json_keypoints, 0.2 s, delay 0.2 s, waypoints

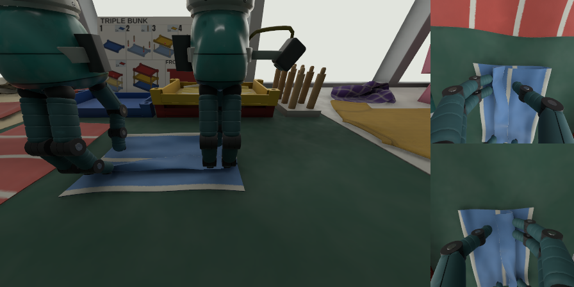R 364 -4 27, 1 0 -100, -100 -1 -1, 34, tips 0 -26 145, 12 25 146, -12 25 146. L 352 152 27, 0 0 -100, 100 0 0, 33, tips 0 26 146, 12 -25 147, -12 -24 146. Base. Head 0 32. Camera 187 0 144, 85 0 -53, 0 -100 0
{"right": {"points": [362.9, -4.1, 147.2, 390.8, -3.7, 27.4, 337.0, -4.3, 27.0], "thumb": [0.0, -26.0, 145.3], "index": [11.5, 24.9, 146.2], "middle": [-11.5, 24.9, 146.5]}, "left": {"points": [351.4, 152.1, 147.0, 378.2, 152.2, 27.1, 324.8, 152.0, 27.0], "thumb": [0.0, 25.8, 145.7], "index": [11.5, -25.0, 146.6], "middle": [-11.5, -24.4, 146.4]}, "base": [0.0, 0.0, 0.000], "head": [0.001, 0.558]}

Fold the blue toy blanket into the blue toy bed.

{"right": {"points": [361.6, -4.1, 148.7, 389.7, -3.6, 28.9, 335.5, -4.3, 28.5], "thumb": [0.0, -25.7, 145.3], "index": [11.5, 24.7, 146.4], "middle": [-11.5, 24.8, 146.6]}, "left": {"points": [348.8, 152.2, 148.3, 376.9, 152.2, 28.6, 323.5, 152.0, 28.0], "thumb": [0.0, 24.8, 145.7], "index": [11.5, -24.8, 146.8]}, "base": [0.1, 0.2, 0.000]}
